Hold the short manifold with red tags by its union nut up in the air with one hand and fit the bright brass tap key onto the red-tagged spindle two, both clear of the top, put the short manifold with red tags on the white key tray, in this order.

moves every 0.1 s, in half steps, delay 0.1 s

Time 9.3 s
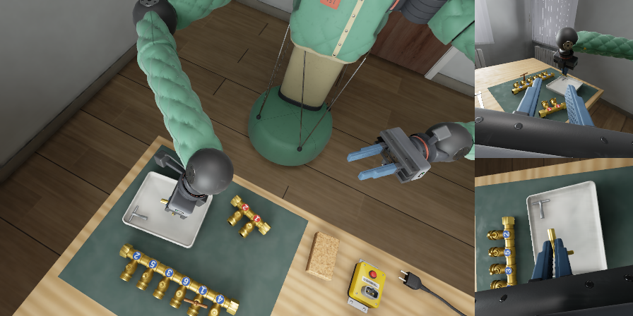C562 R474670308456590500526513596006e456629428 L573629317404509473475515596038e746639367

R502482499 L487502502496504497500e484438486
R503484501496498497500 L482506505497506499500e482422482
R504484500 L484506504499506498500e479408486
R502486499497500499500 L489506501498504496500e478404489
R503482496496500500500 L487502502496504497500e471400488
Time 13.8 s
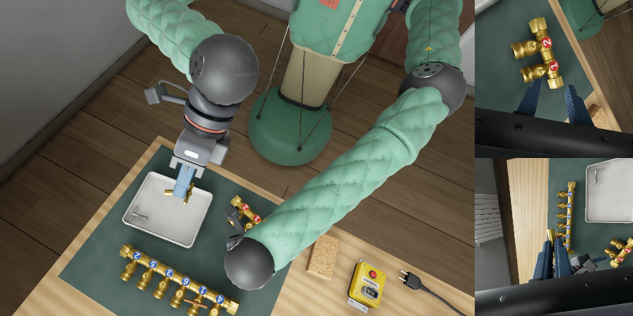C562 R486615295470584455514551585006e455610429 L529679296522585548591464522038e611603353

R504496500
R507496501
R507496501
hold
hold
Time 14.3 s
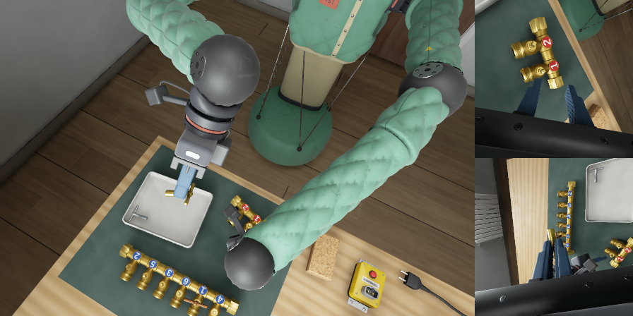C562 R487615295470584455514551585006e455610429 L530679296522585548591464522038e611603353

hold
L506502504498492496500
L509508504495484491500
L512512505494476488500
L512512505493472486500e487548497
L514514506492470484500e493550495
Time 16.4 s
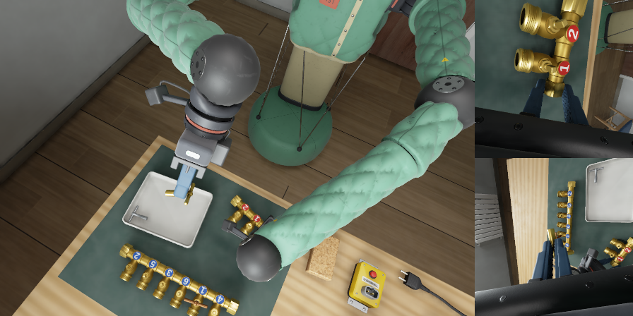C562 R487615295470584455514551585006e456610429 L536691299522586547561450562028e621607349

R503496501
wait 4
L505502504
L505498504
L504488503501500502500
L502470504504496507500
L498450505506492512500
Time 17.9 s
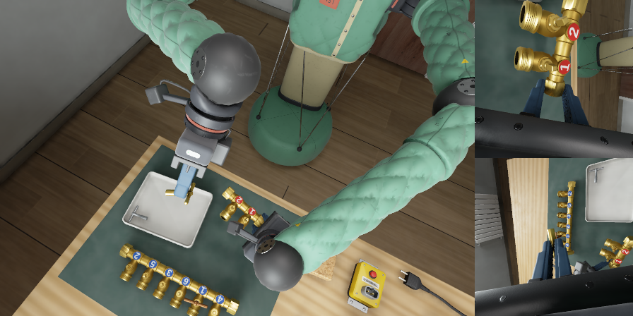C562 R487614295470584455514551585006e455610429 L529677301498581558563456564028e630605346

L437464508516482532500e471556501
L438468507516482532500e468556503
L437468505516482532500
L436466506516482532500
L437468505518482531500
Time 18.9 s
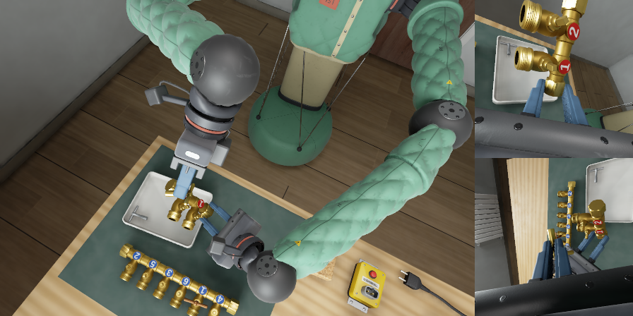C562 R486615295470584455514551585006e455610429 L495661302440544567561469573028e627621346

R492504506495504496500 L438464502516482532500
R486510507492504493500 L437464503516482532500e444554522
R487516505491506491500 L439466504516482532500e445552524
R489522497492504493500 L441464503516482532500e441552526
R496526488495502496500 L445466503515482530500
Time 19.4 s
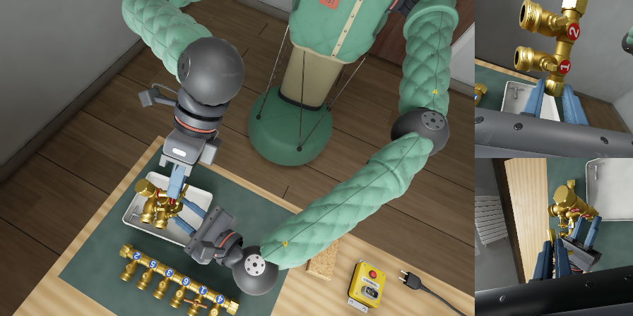C562 R483618295473583451520554581006e452614432 L478653302422515560556474579028e622631347

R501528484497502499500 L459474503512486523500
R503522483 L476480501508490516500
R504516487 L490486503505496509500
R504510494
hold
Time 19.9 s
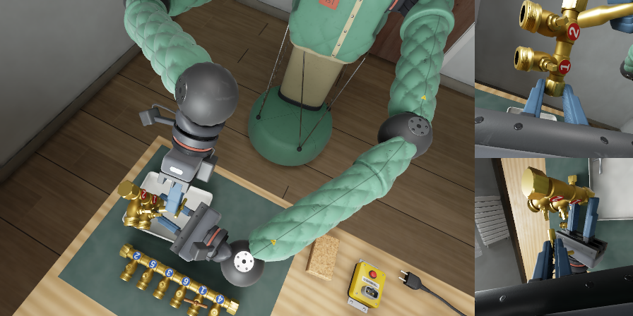C562 R482625291473582450522556580006e453618431 L470648301416498554553476581028e618638349

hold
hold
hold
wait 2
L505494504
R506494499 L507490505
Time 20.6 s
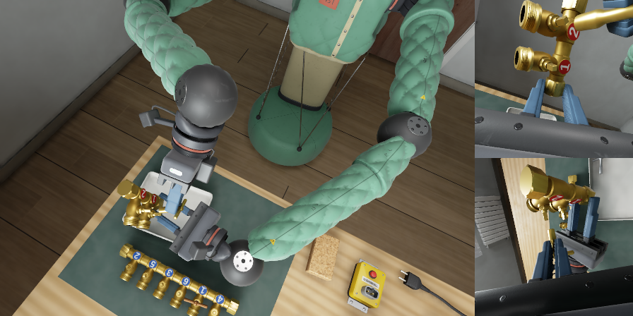C562 R482626291473582450522556580006e453618431 L469648301416498554553476581028e618638349

hold
R505496502 L506492504499500503500
hold
hold
R498496501500504504500
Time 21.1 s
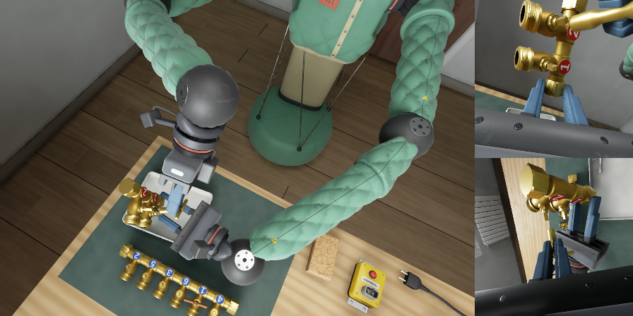C562 R483626291473582450522556580006e453618431 L470648302416498554553476582028e619638349

R494494501503508510500
R492494502502508513500
R494494501501508511500
R496496502501506506500
hold
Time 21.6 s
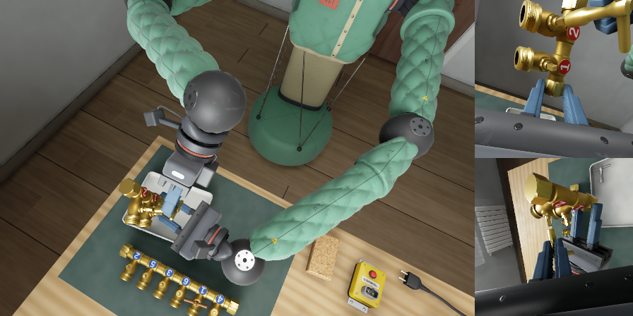C562 R480625291464581453522556580006e454616430 L470648302416498554553476582028e619638349

hold
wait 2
R504496503499500503500
hold
R501496502
R497498504
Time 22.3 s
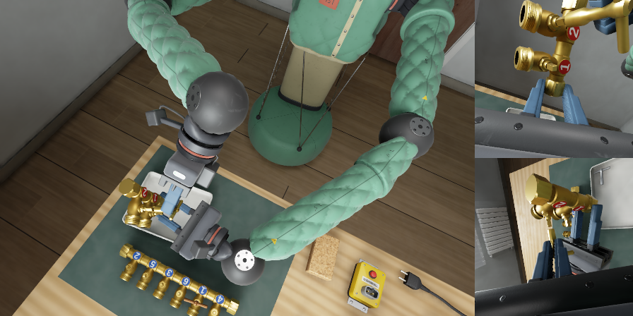C562 R480625291463580453522557579006e454616429 L470648302416498554553476582028e619638349

R497498504
R496498502
R498496501
R498496501
R497498504
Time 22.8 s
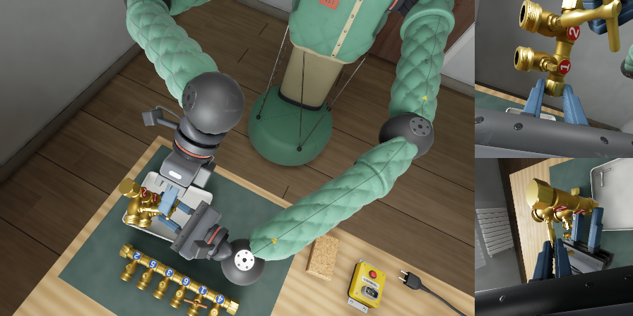C562 R479626291463580453522557579006e454616430 L470648302416498554553476582028e619638349

R497498504
hold
hold
hold
R498498501501502497500
R493500499501502493500
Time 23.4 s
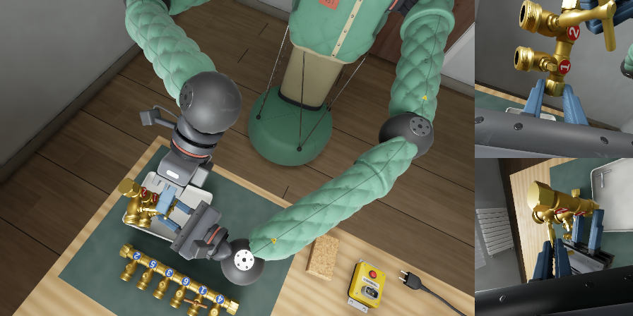C562 R478626291463580453522557579006e453616430 L470648302416498554553476582028e619638349

R491500500500500491500
R491500500498500492500
R494498501500502496500
R496500500501504502500
R500500500501502506500
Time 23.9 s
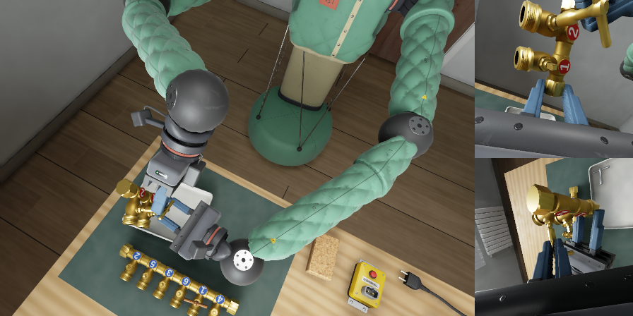C562 R476626291468582454526555579006e453617431 L470648302416499554553475581028e618637349

R498502501501498506500
R496500502499496503500
R496500502497494499500
R497498504498496496500
R498498501499498494500
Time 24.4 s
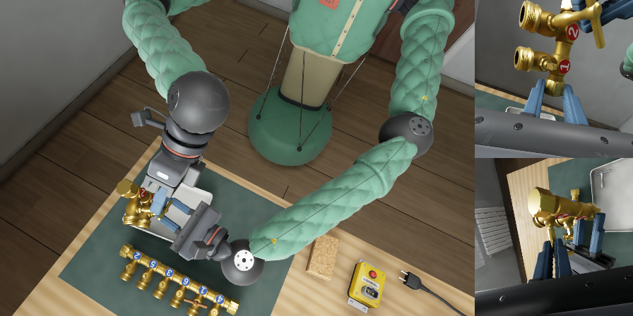C562 R475627291466581453523556580006e452617431 L470648302416499554553475581028e618638349

R498498501499502494500
R497498499501504497500
R497500499501506502500
R497500499
R496500502499500503500
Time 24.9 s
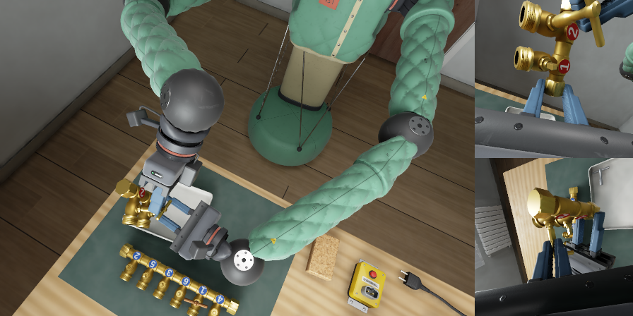C562 R475626291468583454526555579006e453618431 L470648302416499554553475581028e618637349

hold
R496500502
hold
R504498500500500504500
R510496502499500507500
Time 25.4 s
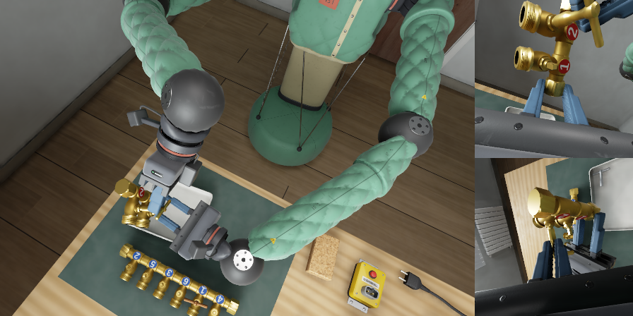C562 R475627291468582453526555579006e452618432 L470648302416499554553475581028e618637349

R513496503501500506500
R511494503500500504500
R508494503501500502500
R504496503
hold
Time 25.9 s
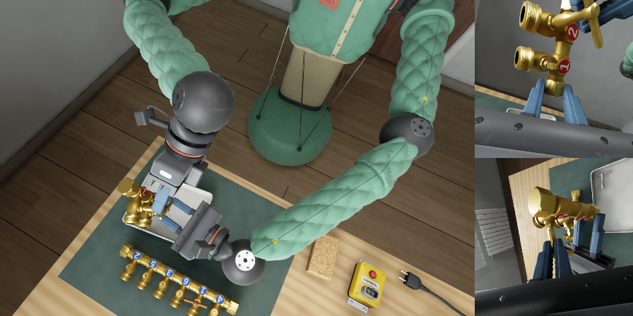C562 R476626291464581453523556579006e453617431 L470648302416498554553477582028e619638349

hold
hold
R505496502500500500518
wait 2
R504496503
hold
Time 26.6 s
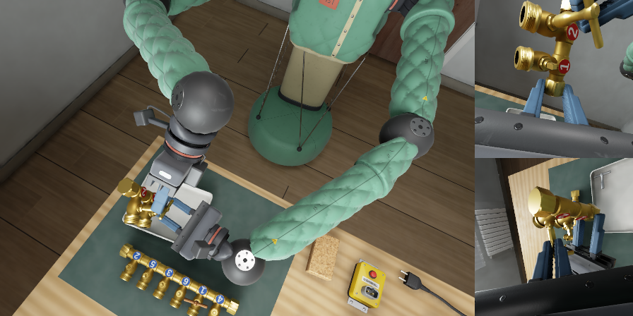C562 R476626291464581454523556580006e453617431 L470648302416498554553477582028e619638349

hold
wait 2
R504494503
R504488507
R503478514
R502464526
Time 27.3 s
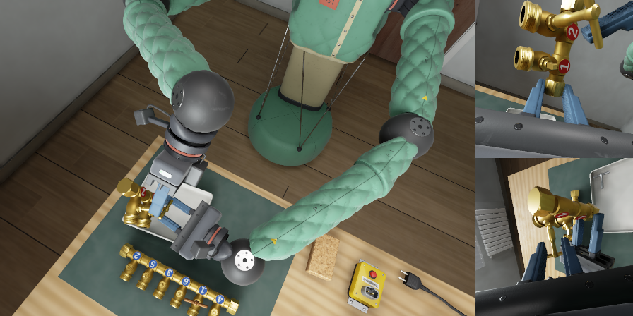C562 R476626292464581454523556580024e453617431 L470648302416498554553476582028e619638349

R500454536 L505496504500500500500
R497450551 L505500506500500496500
R493452566e478486527 L508506507499500489500
R489454575 L511514512497500481500
R488454578 L515522517495500473500
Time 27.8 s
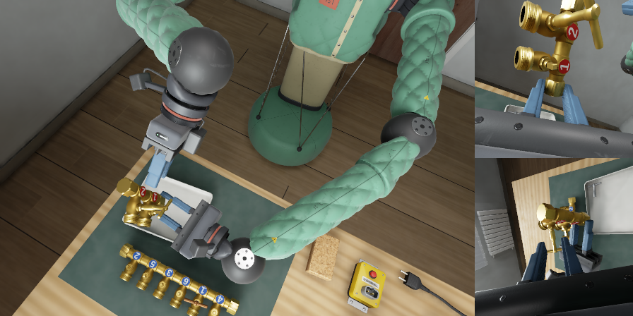C562 R475616303464581454523556579024e447612438 L470649303416502554552474581028e620637348

R492462564 L517528520494500467500
R496474545 L519528520495500464500
R499488521 L521530519495500464500
L521530519495500464500
L519528520495502464500
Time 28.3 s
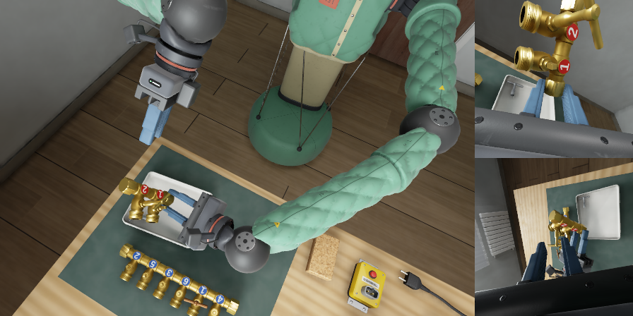C562 R472608317464581453523556579024e441610448 L474658307420529553542462583028e625626346

L519528520495502464500
L521528523496500466500e462468513
R504494503 L523526522495500464500
L523524518493500465500
L521526519493502465500
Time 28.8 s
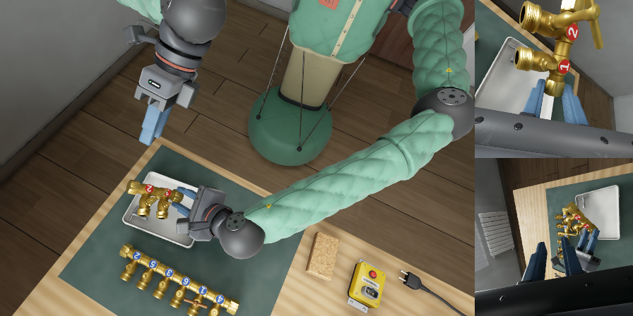C562 R472608317464581454523556580024e441611448 L478667312435555553528453584028e623612347

L520530517496502466500
R503498501 L518530513496500466500
L517530511496500466500
L515530508494502467500
L513530509494502467500
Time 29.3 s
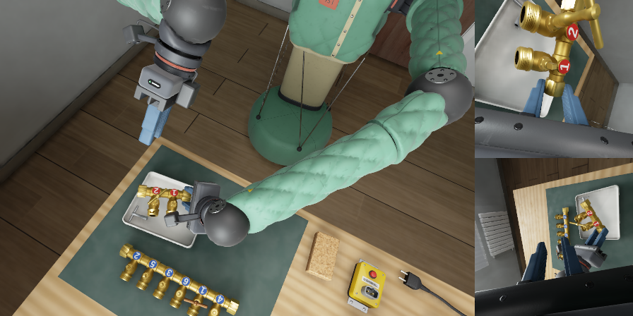C562 R472608317464581454523556580024e441610448 L483676316458575550512449585028e614604352

L513526507496500471500
L512518505497500477500
L509510504497500486500
hold
hold
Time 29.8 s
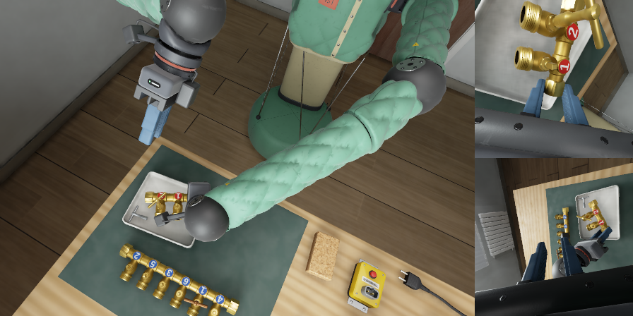C562 R472608317464581454523556580024e441610447 L485683317478585548499451587028e603604357

L504496500
L503496501
hold
hold
L503504501
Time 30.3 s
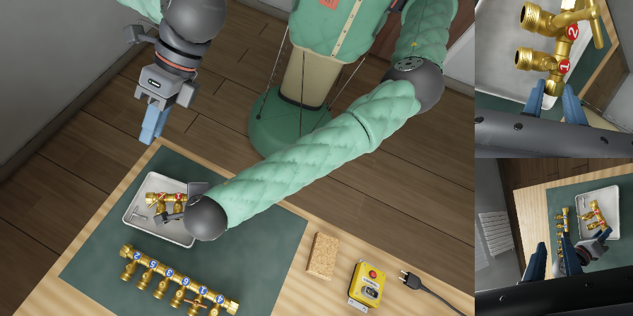C562 R472608317464581454523556580024e441610448 L485684317479585548499451587028e602604357

L503514501
L501520502499502503500
L501520502e475562504
L501514502e478556505
L504508500
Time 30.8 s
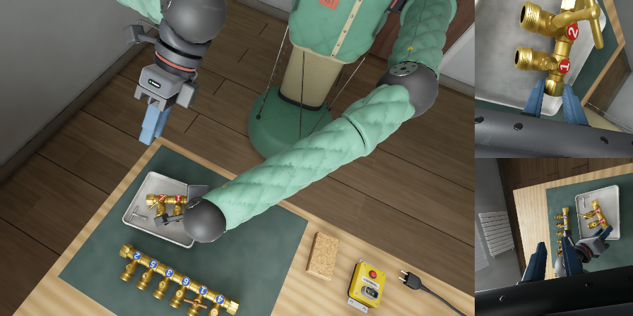C562 R472608317464581454523556580024e441611447 L485688317479585548500451587028e602608357

hold
hold
hold
L503496501
hold
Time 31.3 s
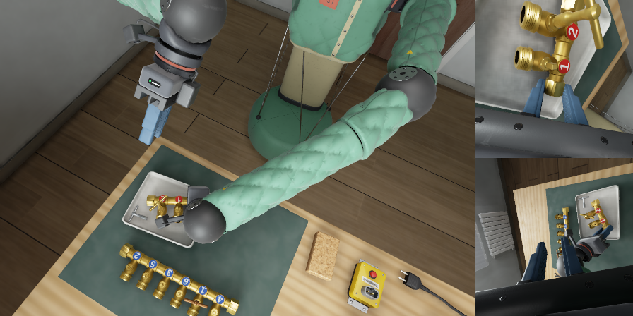C562 R472608317464581454523556580024e441610448 L485690317479585548500451587028e602610356

hold
L503498501500500500510
L503498501500500500506
hold
hold
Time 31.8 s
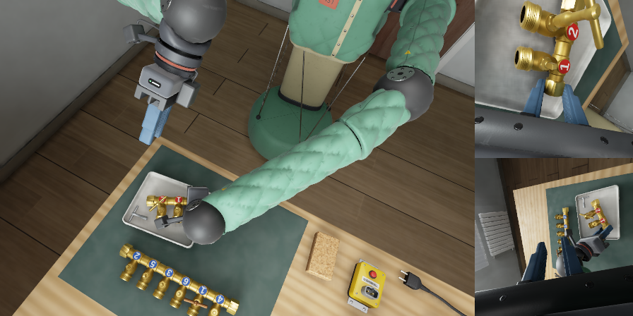C562 R472608317464581454523556580024e441610448 L485690317479585548500450587028e601611357

hold
hold
L504496500
L504488495
L505472488500500500526
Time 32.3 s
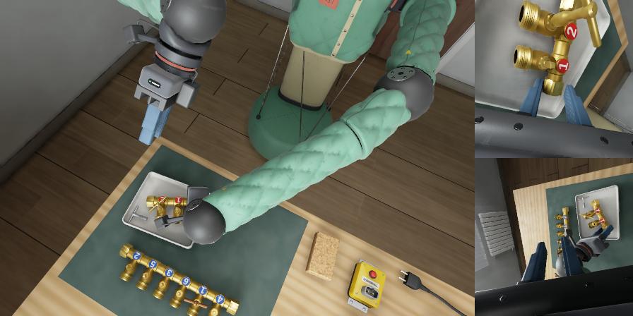C562 R472608317464581454523556580024e441610447 L485690316479585548500451587034e602611357

L507452483
L510434475
L516416469
L520406465
L523406466
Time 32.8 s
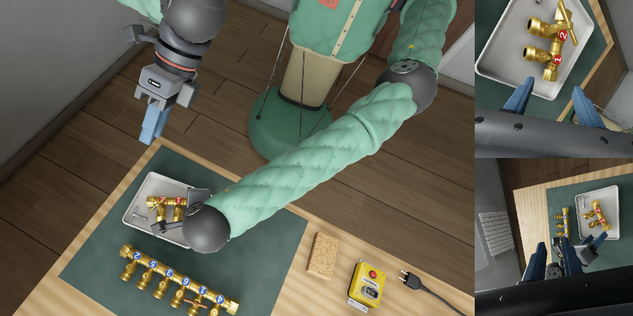C562 R472608317464581454523556580024e441610448 L487674310479585548500451587060e601607358

L519416472
L515438481
L512462492
hold
hold
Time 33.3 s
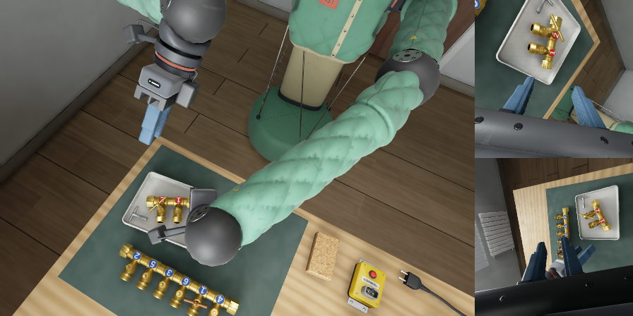C562 R472608317464581454523556580024e441610448 L490658303479585548500450587060e599602359

L506498504
hold
hold
hold
hold
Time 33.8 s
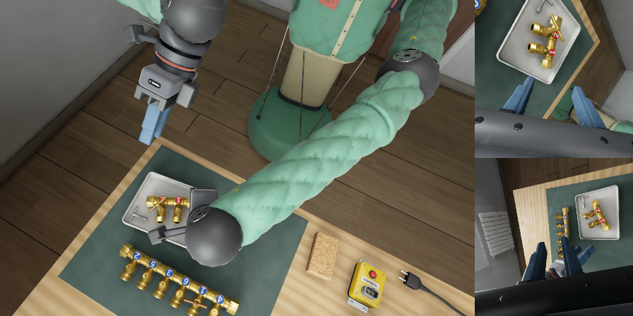C562 R472608317464581454523556580024e441610448 L490658303479585549500450587060e599602359

hold
hold
hold
hold
hold
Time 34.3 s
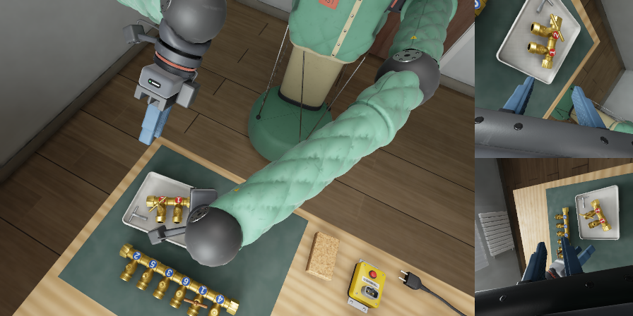C562 R472608317464581454523556580024e441610448 L490658303479585549500450587060e599602359

done
